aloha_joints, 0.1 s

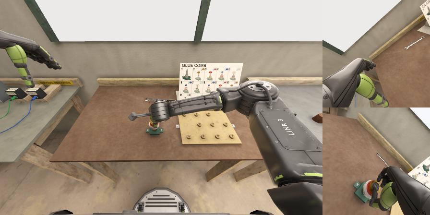R joints 90 15 -103 108 47 -75 91, 458 42 85, 1 0 -100, 98 21 1, 17, tips 17 24 106, 17 69 107, 7 43 74, -10 40 64, -22 40 58. L joints 106 74 -63 103 86 -98 27, 434 392 381, 0 0 -100, -100 0 0, 96, tips 15 12 123, 21 -106 124, 4 -106 125, -13 -107 122, -28 -104 102. Torso joints 454. Base. Head 0 46. Camera 104 3 562, 69 0 -72, 0 -100 0
[1.845, 1.300, -1.095, 1.802, 1.502, -1.706, 0.477, 1.00, 0.015, 0.012, 0.123, 0.021, -0.106, 0.124, 0.004, -0.106, 0.125, -0.013, -0.107, 0.122, -0.028, -0.104, 0.102, 1.570, 0.264, -1.802, 1.885, 0.820, -1.303, 1.593, 0.17, 0.017, 0.024, 0.106, 0.017, 0.069, 0.107, 0.007, 0.043, 0.074, -0.010, 0.040, 0.064, -0.022, 0.040, 0.058, 0.454, 0.000, 0.000, 0.000, 0.001, 0.801]

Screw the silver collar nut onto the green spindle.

[1.843, 1.303, -1.096, 1.805, 1.502, -1.702, 0.476, 1.00, 0.015, 0.012, 0.123, 0.021, -0.106, 0.124, 0.004, -0.106, 0.125, -0.013, -0.107, 0.122, -0.028, -0.104, 0.102, 1.603, 0.372, -1.839, 1.877, 0.914, -0.947, 1.134, 0.17, 0.017, 0.024, 0.106, 0.017, 0.069, 0.107, 0.007, 0.043, 0.074, -0.010, 0.040, 0.066, -0.022, 0.039, 0.059, 0.455, 0.000, 0.000, 0.000, 0.002, 0.800]
